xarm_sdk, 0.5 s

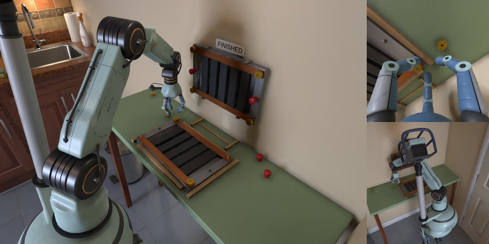R 468 253 67, 0 0 -100, 97 24 0, 36, tips 0 -26 146, 23 14 146, -23 14 146. Base. Camera -67 -503 677, 50 63 -59, 78 -63 -2
arm.set_servo_cartesian([468.0, 253.1, 67.4, 179.8, -0.1, 103.7])
arm.set_gripper_position(217)
arm.move_thumb(0.0, -25.9, 146.2)
arm.move_index(22.5, 13.5, 146.2)
arm.move_middle(-22.6, 13.5, 146.0)
base.move(0.0, 0.0, 0.0)

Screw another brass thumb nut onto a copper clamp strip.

arm.set_servo_cartesian([470.8, 272.7, 67.4, 179.9, -0.1, 145.3])
arm.set_gripper_position(216)
arm.move_thumb(0.0, -26.0, 146.2)
arm.move_index(22.6, 13.5, 146.1)
arm.move_middle(-22.9, 14.3, 145.9)
base.move(0.1, -0.1, 0.0)
